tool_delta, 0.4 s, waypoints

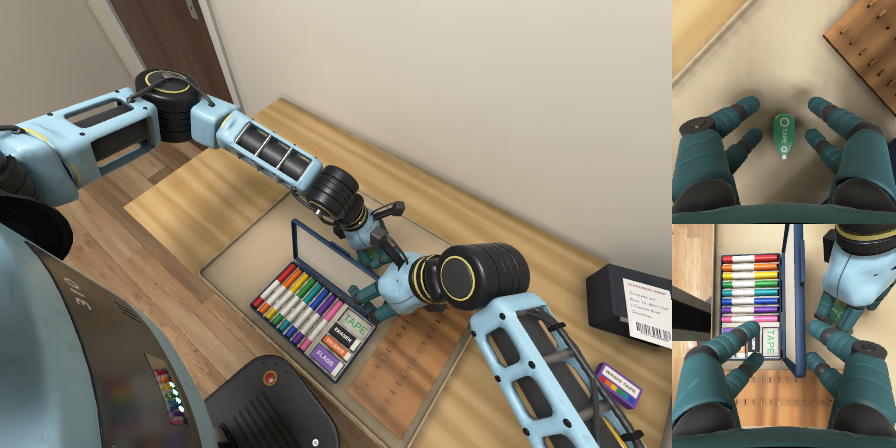R 46 493 208, -43 85 32, 63 3 77, 44, tips 19 -30 131, 19 30 131, -19 30 131, -19 -30 131. L 74 595 337, 42 91 5, 11 0 -99, 45, tips 19 30 131, 19 -31 131, -19 -31 131, -19 30 131. Base. Camera 1431, -3 83 56, 100 3 0

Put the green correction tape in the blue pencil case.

R500500500500500500499i500500500m500499500r500500500 L498499505500500500498t500497500i500502500m500503500r500498500 B500500500
